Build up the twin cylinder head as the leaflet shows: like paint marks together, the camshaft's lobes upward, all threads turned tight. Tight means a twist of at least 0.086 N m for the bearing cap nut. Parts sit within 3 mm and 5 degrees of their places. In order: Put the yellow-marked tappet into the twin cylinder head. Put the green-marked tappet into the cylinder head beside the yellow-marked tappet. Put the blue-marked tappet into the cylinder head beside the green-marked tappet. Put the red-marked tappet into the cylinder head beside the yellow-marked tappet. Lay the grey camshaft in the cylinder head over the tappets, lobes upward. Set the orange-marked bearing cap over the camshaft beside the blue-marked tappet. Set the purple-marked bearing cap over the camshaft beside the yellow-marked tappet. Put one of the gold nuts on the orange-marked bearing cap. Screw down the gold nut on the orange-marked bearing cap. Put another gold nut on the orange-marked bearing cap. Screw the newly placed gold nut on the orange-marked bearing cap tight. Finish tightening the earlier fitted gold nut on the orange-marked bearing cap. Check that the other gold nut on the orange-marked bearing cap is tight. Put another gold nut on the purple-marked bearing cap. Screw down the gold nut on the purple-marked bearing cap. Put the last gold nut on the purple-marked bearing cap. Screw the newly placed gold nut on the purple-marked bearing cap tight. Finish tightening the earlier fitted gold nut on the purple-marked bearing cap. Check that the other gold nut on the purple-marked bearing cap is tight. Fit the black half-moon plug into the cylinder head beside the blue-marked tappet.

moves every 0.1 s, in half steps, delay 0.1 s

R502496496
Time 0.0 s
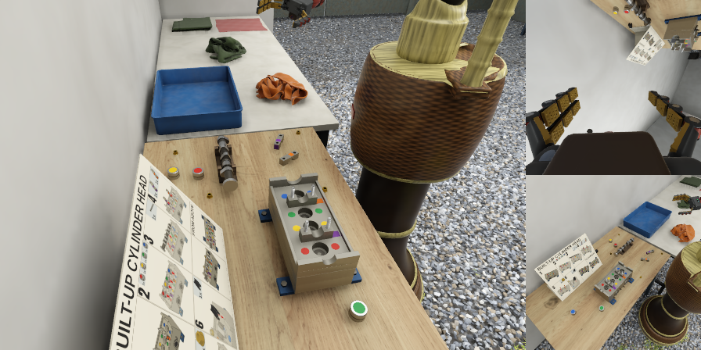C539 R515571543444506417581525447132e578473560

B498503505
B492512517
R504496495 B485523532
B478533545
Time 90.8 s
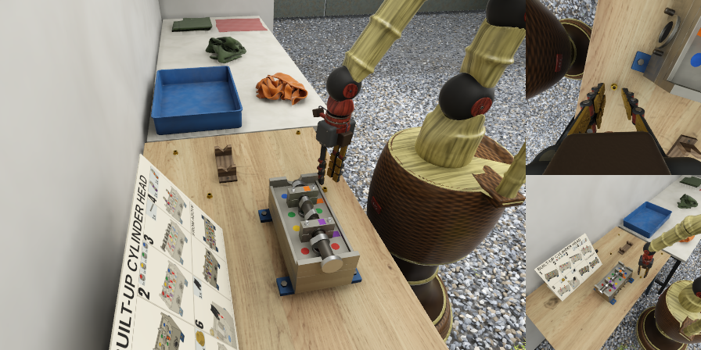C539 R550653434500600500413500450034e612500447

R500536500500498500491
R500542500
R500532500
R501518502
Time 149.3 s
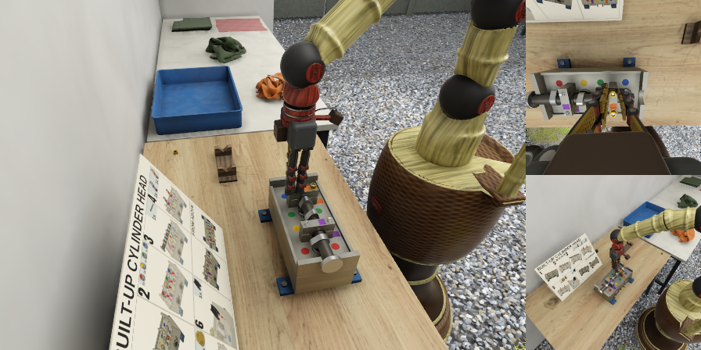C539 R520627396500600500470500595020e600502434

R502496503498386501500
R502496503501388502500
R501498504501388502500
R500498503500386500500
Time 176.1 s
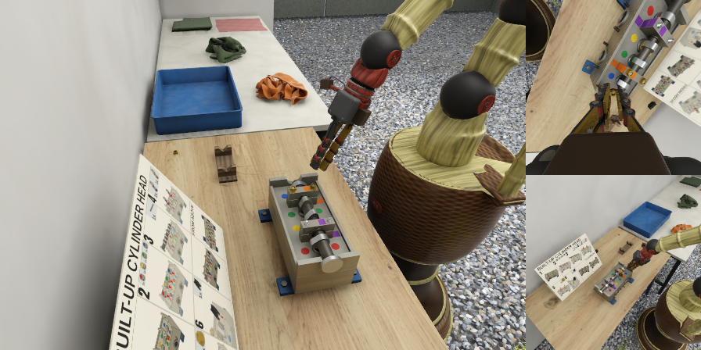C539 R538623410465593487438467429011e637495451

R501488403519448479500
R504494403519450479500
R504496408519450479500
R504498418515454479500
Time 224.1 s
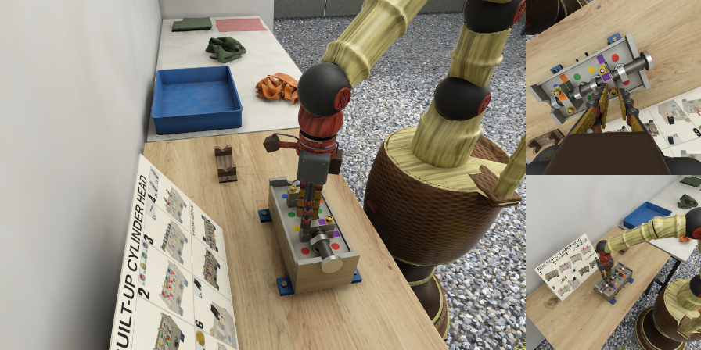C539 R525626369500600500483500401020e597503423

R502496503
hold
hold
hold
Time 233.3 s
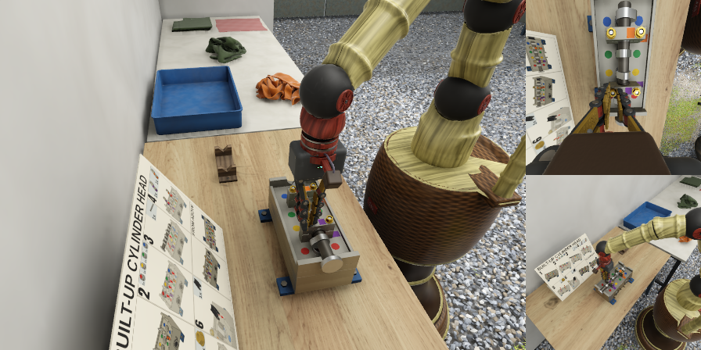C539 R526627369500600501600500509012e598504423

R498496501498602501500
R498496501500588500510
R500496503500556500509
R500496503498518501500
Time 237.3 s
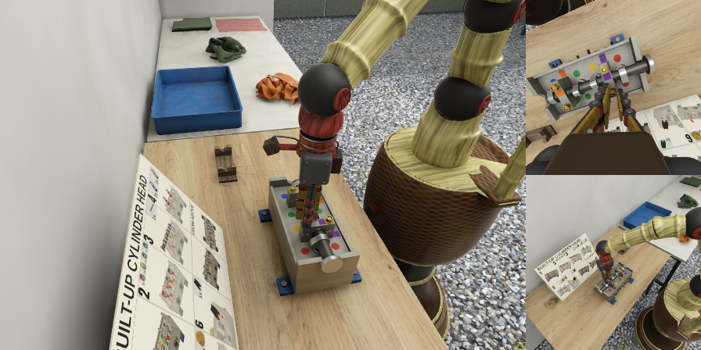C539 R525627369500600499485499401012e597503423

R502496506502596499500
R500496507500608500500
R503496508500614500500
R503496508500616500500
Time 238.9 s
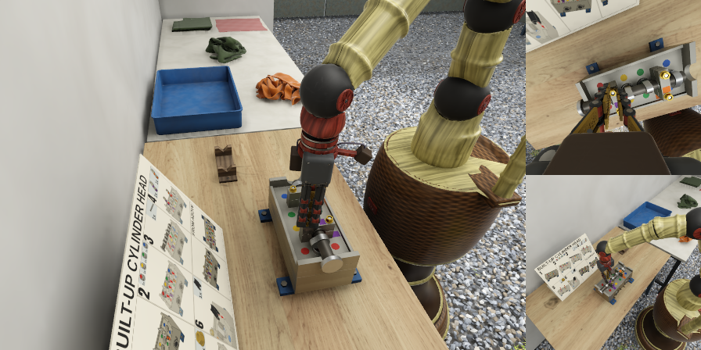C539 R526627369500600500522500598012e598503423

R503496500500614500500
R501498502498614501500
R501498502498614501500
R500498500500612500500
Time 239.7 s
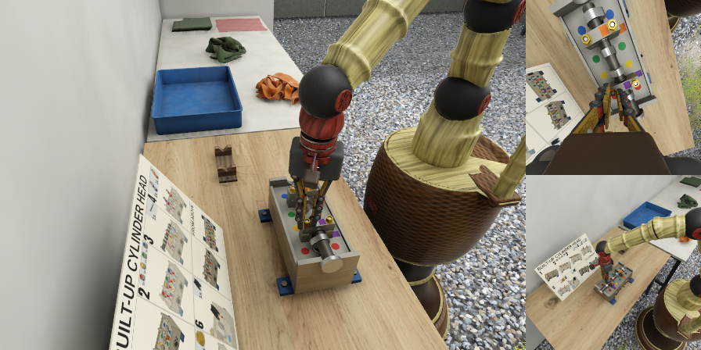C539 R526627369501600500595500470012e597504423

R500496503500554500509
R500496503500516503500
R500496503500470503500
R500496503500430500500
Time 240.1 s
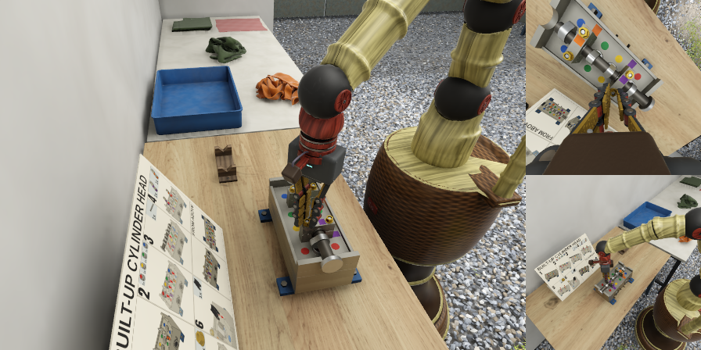C539 R526627369500600500582500443015e597504423

R501496502500404500500
R501496502500392500500
R502496503500386500500
R502496503500386500500
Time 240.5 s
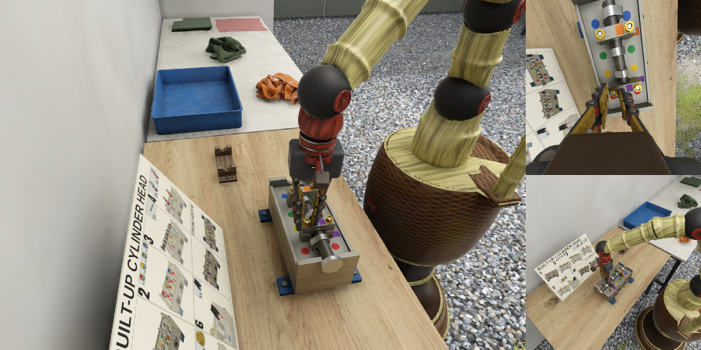C539 R525627369500600501599500511021e597504423

R502498503500386500500
R501498504500388500500
R500496503500388500500
R501496502498386501500
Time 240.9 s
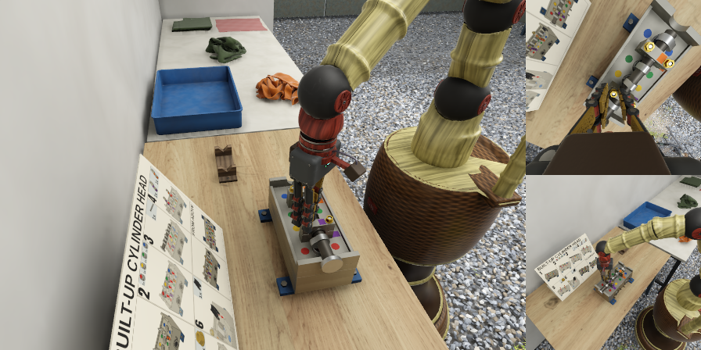C539 R525627369500600501559499581021e597504423

R501496502498386501500
R502496503500388500500
R501496504500388500500
R500496503500386500500
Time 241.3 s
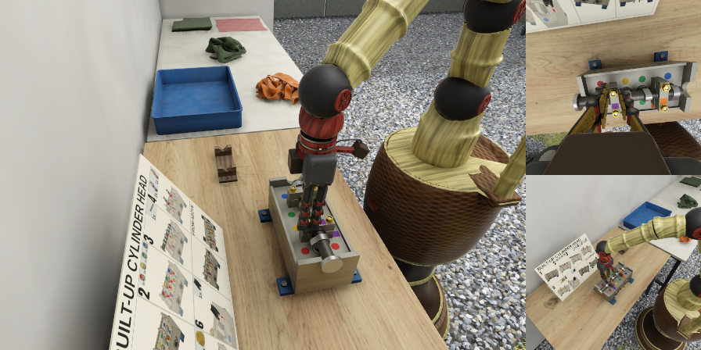C539 R525627369500600500480500598021e597504423

R501496502501386502500
R501496502501386502500
R502498503500388500500
R501498504500388500500
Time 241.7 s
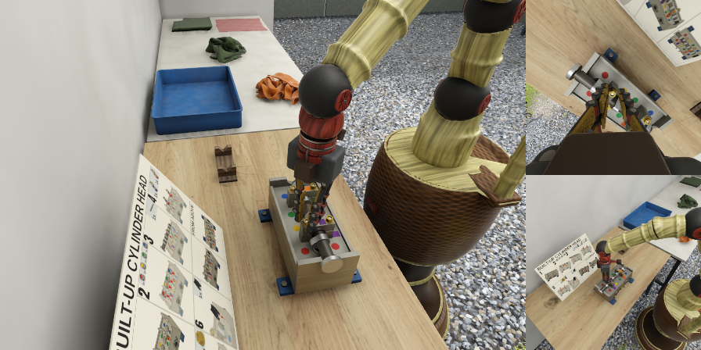C539 R525627369500600500414499551021e597504423

R501496504500386500500
R501496502500386500500
R501496502500388500500
R501496502500388500500
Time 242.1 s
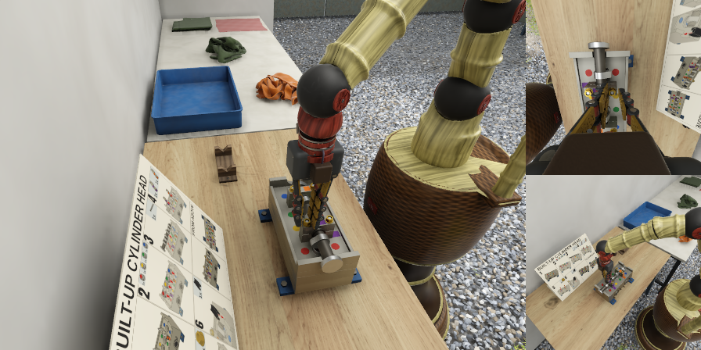C539 R525627369500600500404500471021e597504423

R501496502498386501500
R502496503498388501500
R502496503500396500500
R502496503501412502500
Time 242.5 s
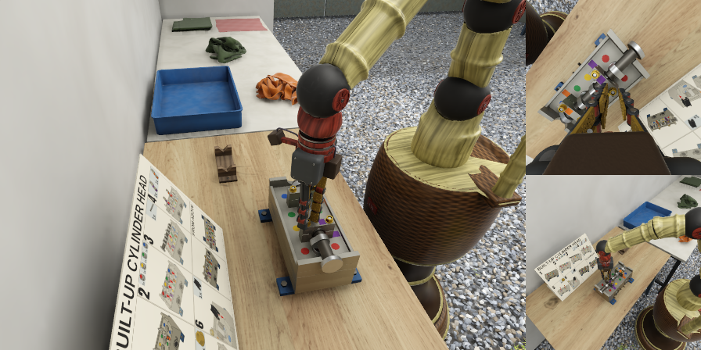C539 R525627369500600500448500415021e597504423

R501498502500446500500
R502498503500480500500
hold
hold
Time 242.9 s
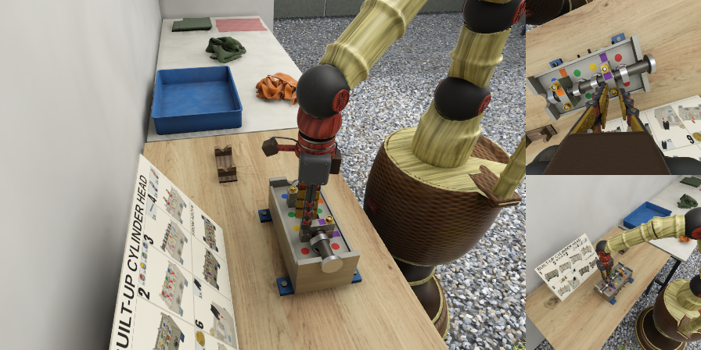C539 R525627369500600500488500401021e597504423

R501496502
hold
R501496502
hold
R502496503498502501500
R502496503498512501500
R502496503500524500500
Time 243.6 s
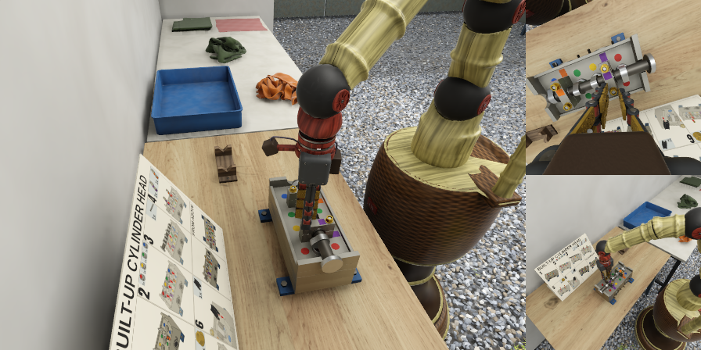C539 R525627369500600500487500401021e597504423

R501496502500534500500
R501496502500536500500
R501496502500532500500
R501496502500526500500
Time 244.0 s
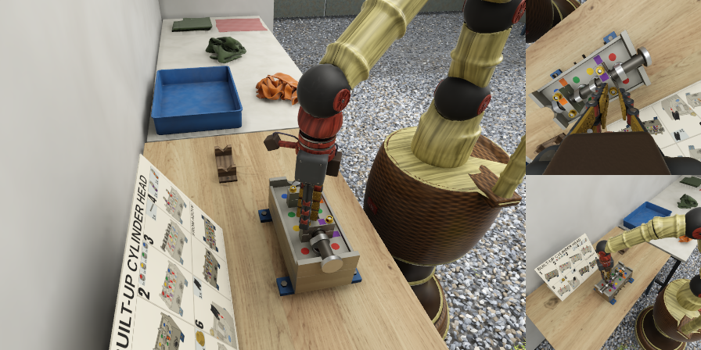C539 R525627369500600500466500406021e597504423

R501496502500516500500
R502496503
hold
R502496503500500500479
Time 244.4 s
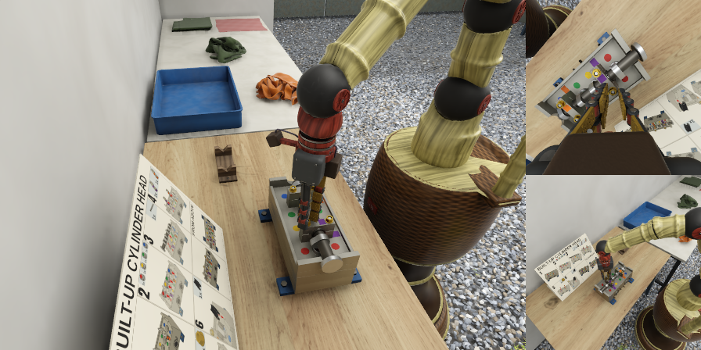C539 R525627369500600500454500411021e597504423

hold
hold
hold
hold
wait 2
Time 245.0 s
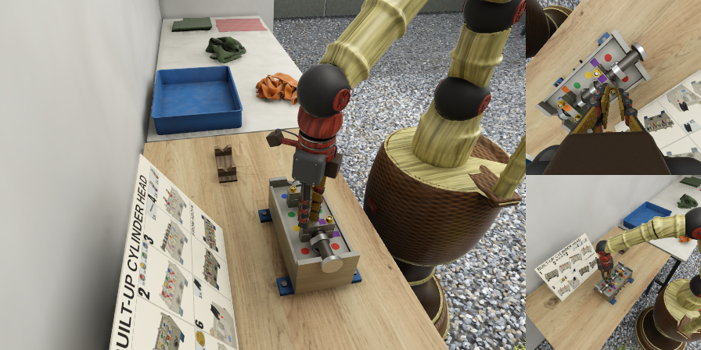C539 R525627369500600500454500411013e597504423

hold
R501496502498502501500
R501496502498522501500
R502496503500546500500
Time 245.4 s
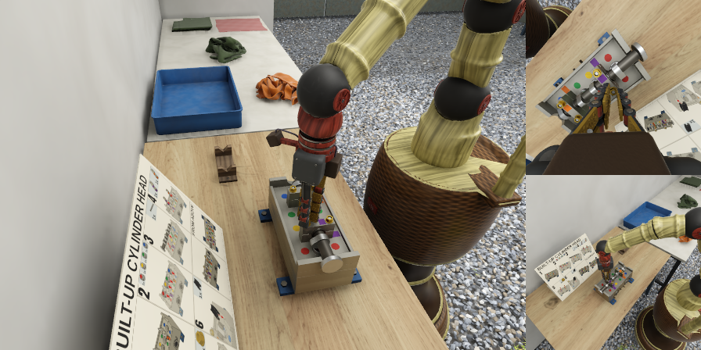C539 R525627369500600500454500411012e597504423

R502496503499576498500
R502496503499598498500
R502496503500608500500
R504496502500610500500
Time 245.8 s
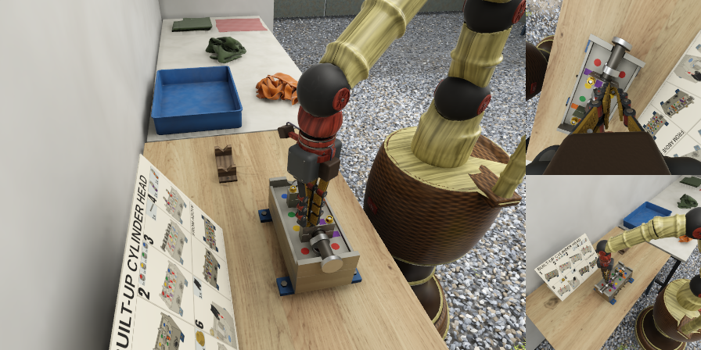C539 R525627369500600500416500445012e597504423

R504496502500610500500
R504496502500610500500
R504496502500610500500
R504496502498610501500
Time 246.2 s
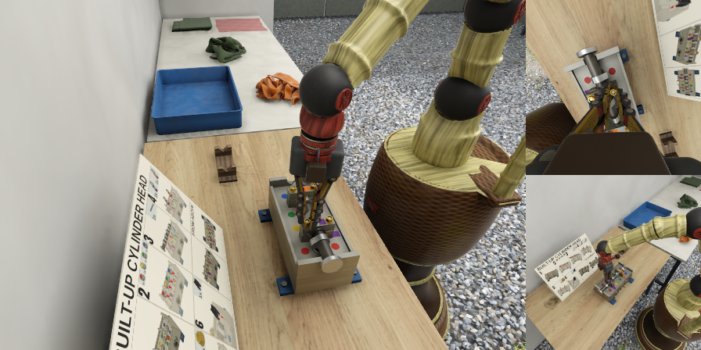C539 R526627369500600500403500523012e598503423

R503496500498610501500
R503496500500610500500
R503496500499612498500
R503496500497612500500
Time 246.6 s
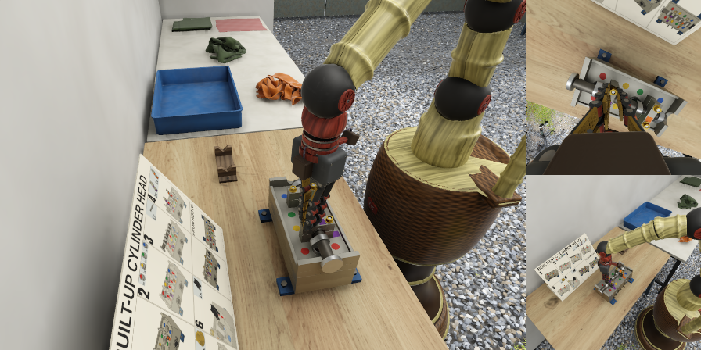C539 R526627369500600501449499586012e598503423

R502496499498610501500
R502496499500610500500
R500496500500610500500
R500496500500606500500
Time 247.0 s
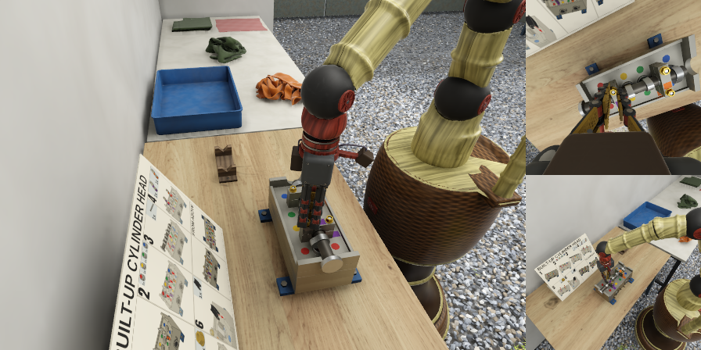C539 R526627369500600501518500598012e598503423

R500496500500588500500
R501496502498568501500
R501496502498554501500
R501496502500546500500
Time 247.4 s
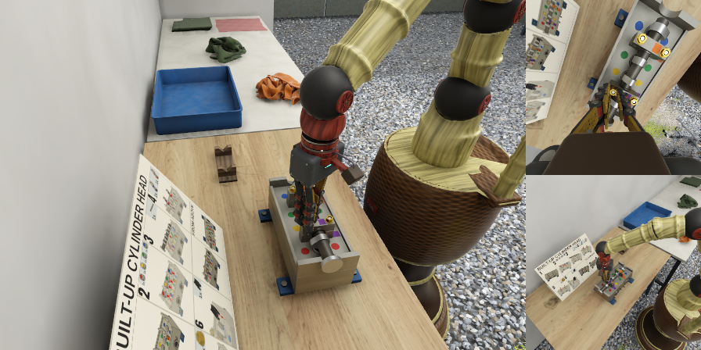C539 R526627368500600501581499559012e597504423

R501496502500544500500
R501496502500544500500
R501496502500546500500
R501496502500542500500
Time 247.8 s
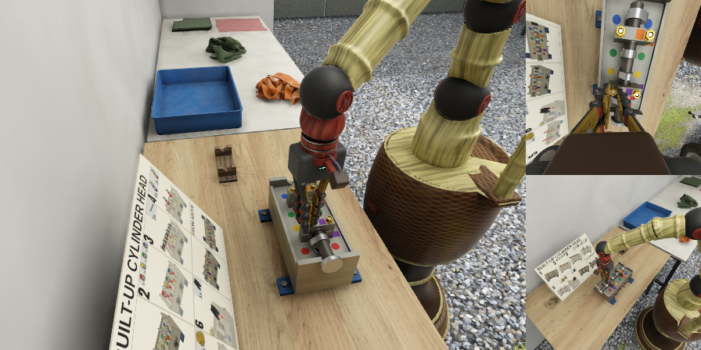C539 R526627368500600500594500533012e597504422

R501496502500526500500
hold
hold
hold
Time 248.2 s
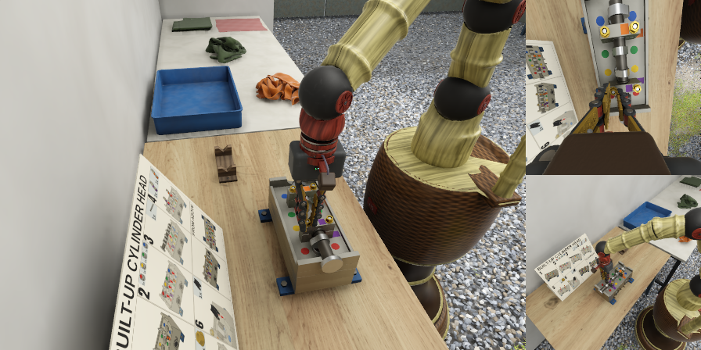C539 R526627368500600501600500509012e597504422

hold
R502496503500500500510
R502496503500500500508
hold
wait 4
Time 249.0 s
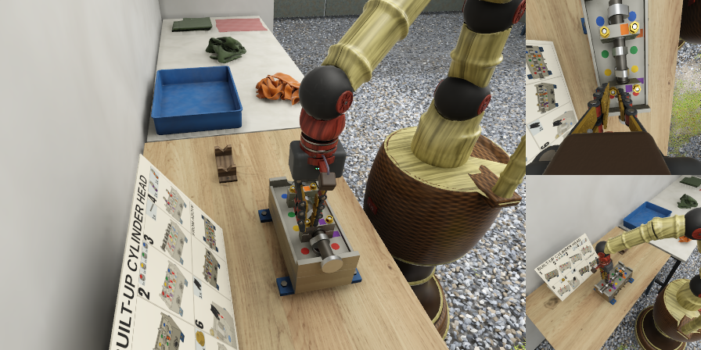C539 R526627368500600501600500509019e597504422

hold
R501498502498482501500
R502498503498450501500
R504496505500422500500
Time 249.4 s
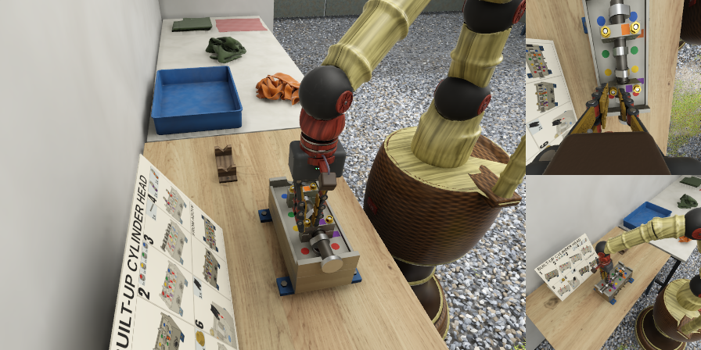C539 R526627368500600500599500514020e597504422

R502494503500406500500
R502496503500400500500
R502498506500398500500
R502498506500398500500
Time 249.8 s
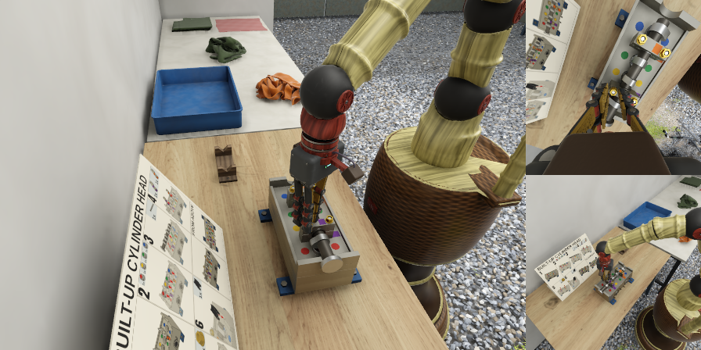C539 R526627368500600500571500570020e598504423

R504496505500398500500
R504496505500398500500
R504496505500398500500
R502496503500404500500
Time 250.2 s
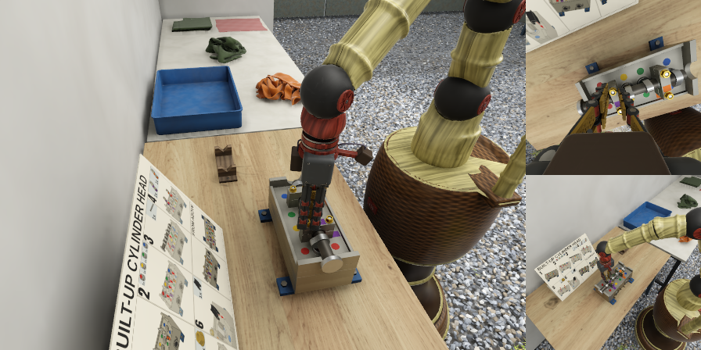C539 R526627369500600500504500600020e598503423

R502496503500414500500
R502498503500440500500
R502498503498472501500
hold
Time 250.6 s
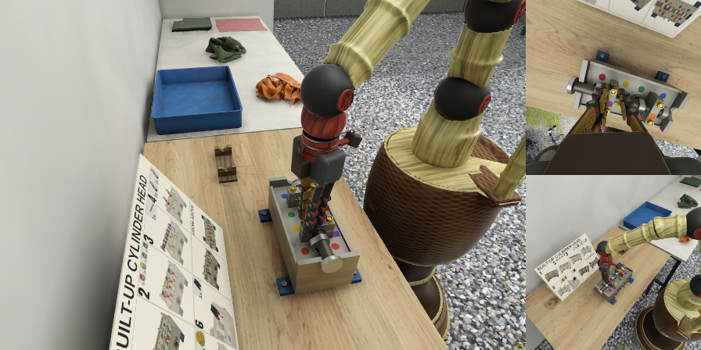C539 R526627369500600500446500584020e598503423

hold
hold
hold
R500496503502498499500
R500496503502498499480
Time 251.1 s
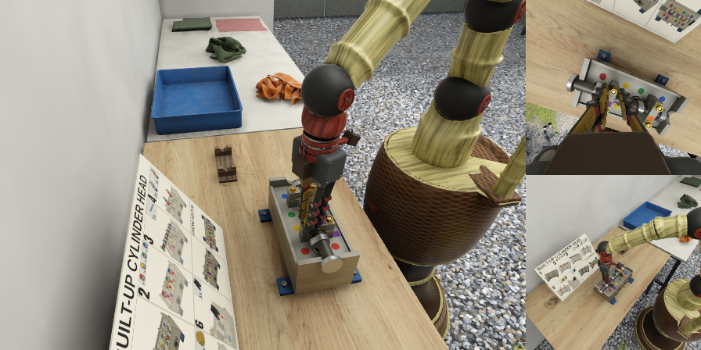C539 R526627369500600500444500583020e598503423

hold
hold
hold
hold
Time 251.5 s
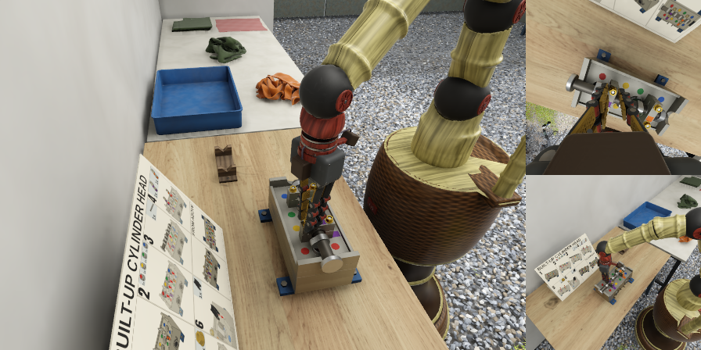C539 R526627369500600501443500582019e598503423

hold
hold
hold
R501496502498504501500
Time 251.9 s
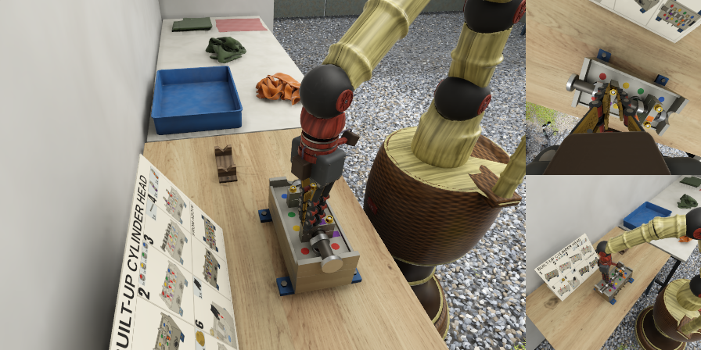C539 R526627369500600500443500582012e598503423

R501496502498522501500
R501496502500546500500
R503496500500574500500
R503496500500596500500
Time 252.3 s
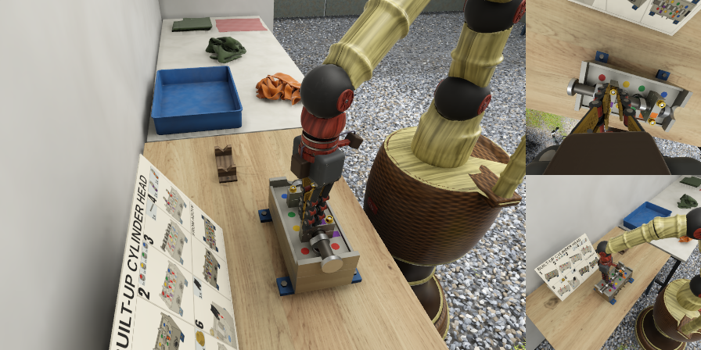C539 R526627369500600500457500590012e598503423

R503496500500606500500
R500496500500608500500
R500496500500608500500
R500496500500606500500
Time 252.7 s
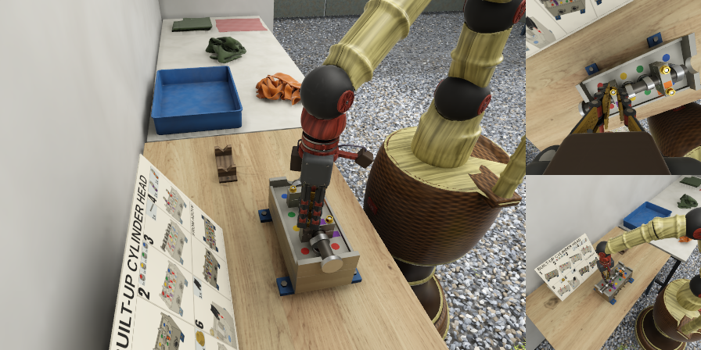C539 R526627369500600501529499596014e598504423

R502496499498586501500
R503496498498566501500
R503496498498552501500
R503496498499548498500
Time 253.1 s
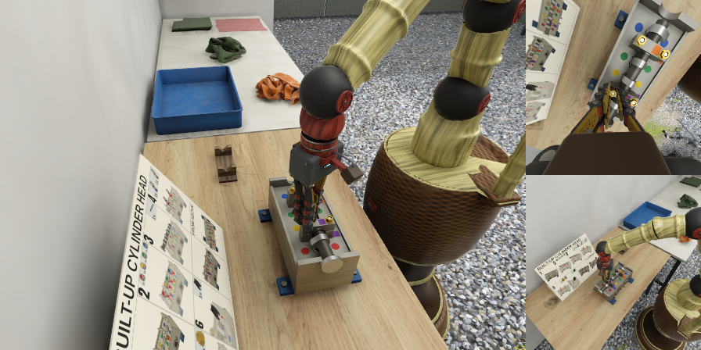C539 R526627369500600501581500559012e597504423

R502496499499546498500
R502496499497546500500
R501496502498546501500
R501496502500542500500
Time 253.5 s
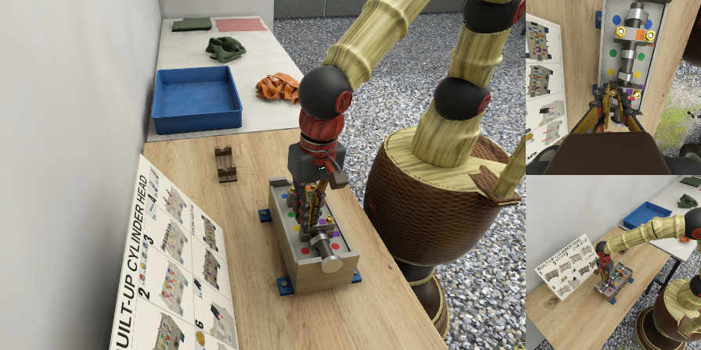C539 R526627368501600500596499529013e597504422

R501496502500526500500
hold
hold
R502496503500502500500
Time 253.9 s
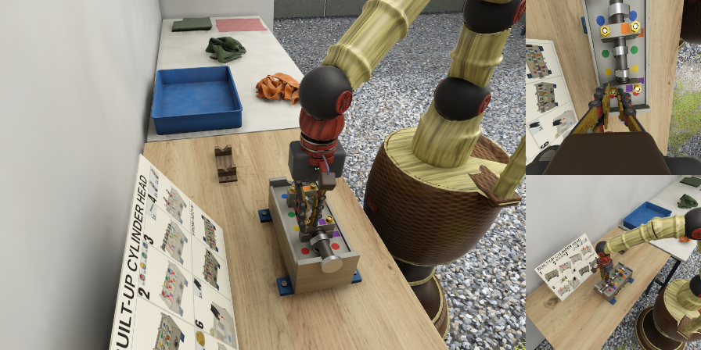C539 R526627368500600500600500510014e597504422

hold
hold
R502496503500500500510
R502496503500500500507
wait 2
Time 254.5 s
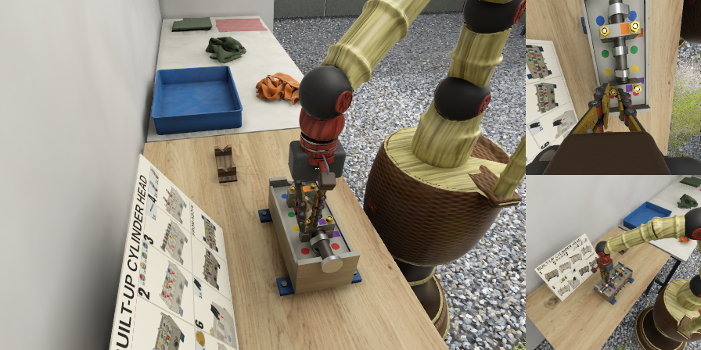C539 R526627368500600500600500509017e597504422

R501496502500494500500
R501490502500464500500
R501480502500430500500
R502474503498408501500
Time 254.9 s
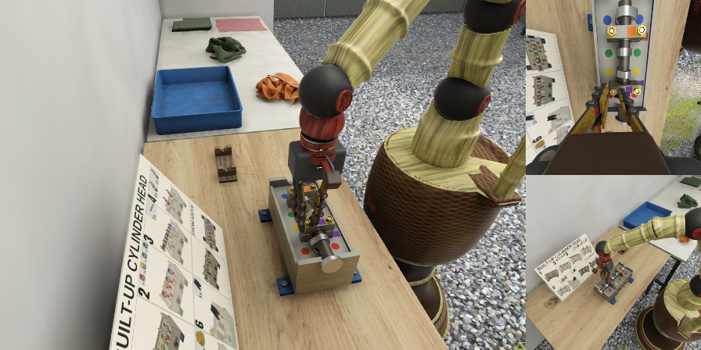C539 R526627368500600501598499520021e597504422

R505476504500398500500
R508486504500394500500
R511492505500394500500
R514496505500394500500
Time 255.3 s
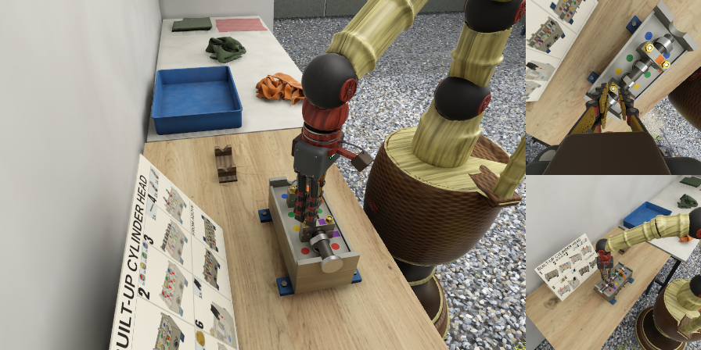C539 R527623368500600500553500585021e599502424

R515496507500394500500
R515498507500394500500
R515496507500394500500
R516496505500394500500
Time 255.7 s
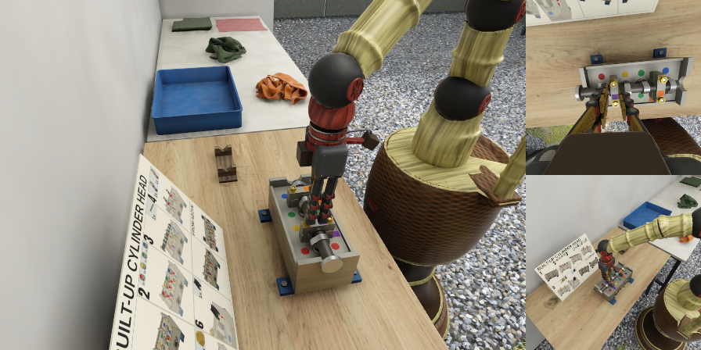C539 R529623369500600500478500597021e601501425

R515496507500394500500
R515496507500394500500
R515496507500394500500
R516496505500394500500
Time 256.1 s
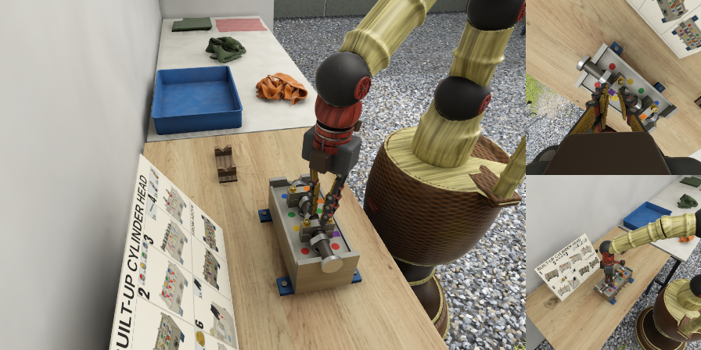C539 R532622370500600500416500554021e603501426

R514496505500394500500
R514496505498394501500
R515496507498394501500
R516496505501394502500
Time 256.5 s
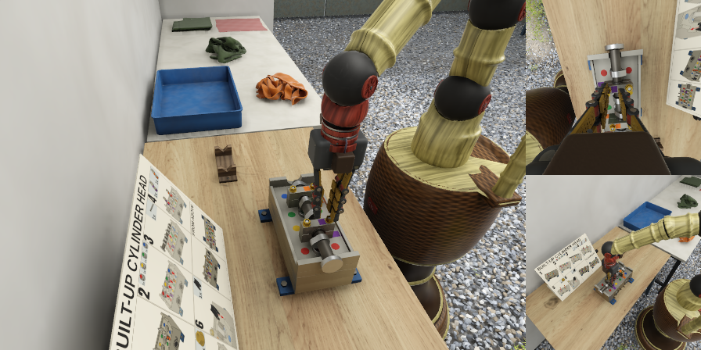C539 R535622370500600500402500479021e605500427

R514500505501394502500
R510508503500394500500
R505514504500396500500
R502518503500404500500
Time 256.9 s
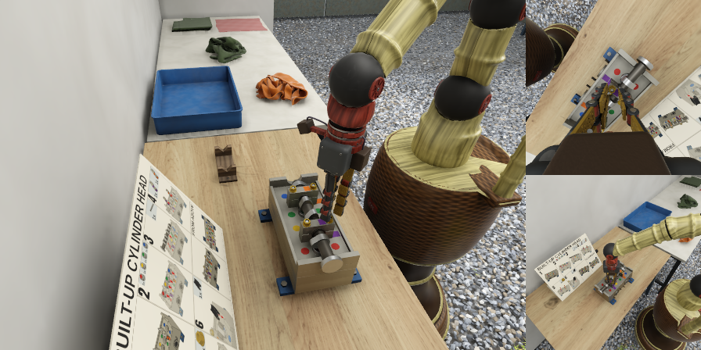C539 R537624371500600500446500416021e606499428

R502516503500420500500
R502508503500454500500
R502498503500484500500
hold
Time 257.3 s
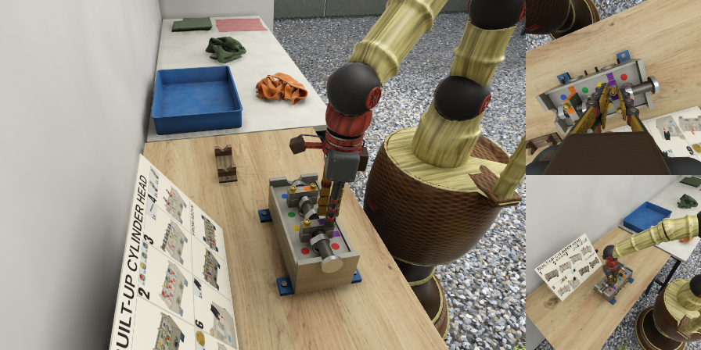C539 R537627371500600500490500401021e605500427

hold
hold
R501498502498484501500
R501498502498466501500
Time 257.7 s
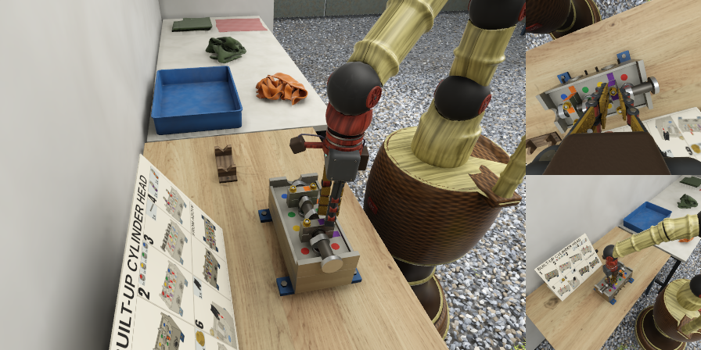C539 R537627371500600500491500400021e605500427

R501496502500462500500
R501496502500466500500
R501496502500478500500
hold
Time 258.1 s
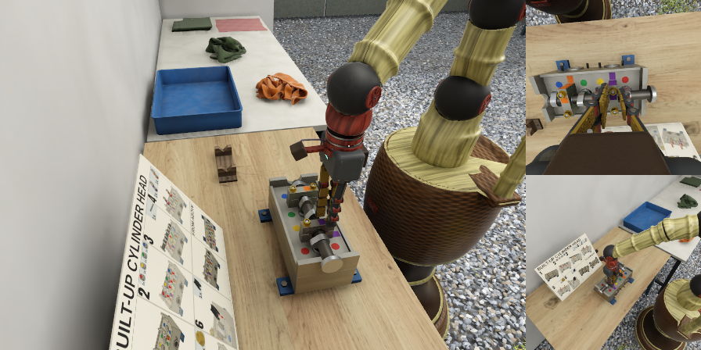C539 R537627371500600500517500401021e605500427

R502496503
R502496503500500500479
hold
hold
hold
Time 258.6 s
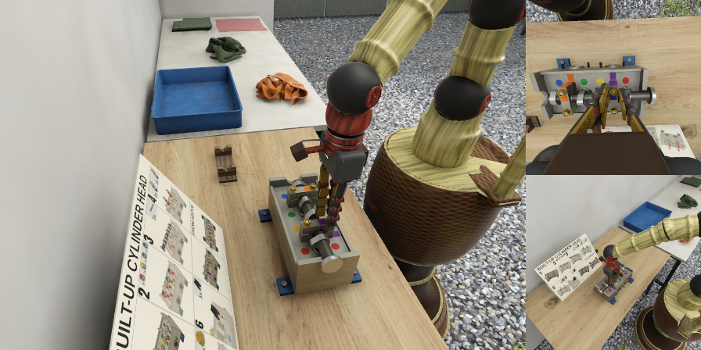C539 R537627371500600500518500402021e605500427

hold
hold
hold
hold
